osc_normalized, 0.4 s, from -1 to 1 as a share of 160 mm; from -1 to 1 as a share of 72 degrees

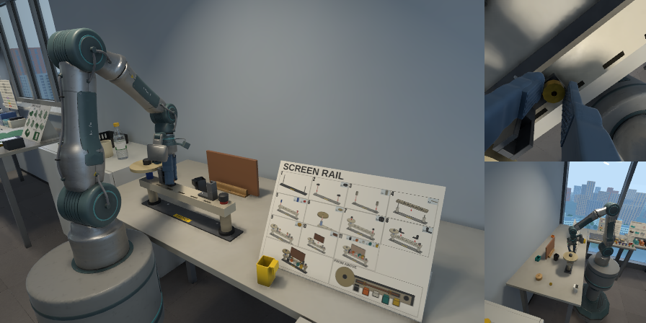R 328 142 140, -13 -15 -98, -61 -76 20, 27. Base. Camera -81 -910 588, 55 77 -34, 80 -60 -7

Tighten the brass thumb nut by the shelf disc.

[-0.025, 0.067, -0.001, -0.001, 0.000, -0.671, 0.68, 0.000, 0.000, 0.000]
